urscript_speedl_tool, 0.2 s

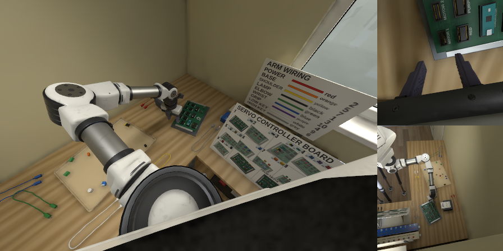R -95 617 481, 0 100 1, 91 0 -41, 50. Base. Head -15 55. Camera 689, 0 82 57, 100 0 0

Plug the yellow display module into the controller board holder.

speedl(in_tool([-0.124, -0.269, 0.001, -0.02, -0.03, -0.04]), a=5)
rq_move(140)
set_base([0.000, 0.000, 0.00])
set_head([0.00, 0.00])
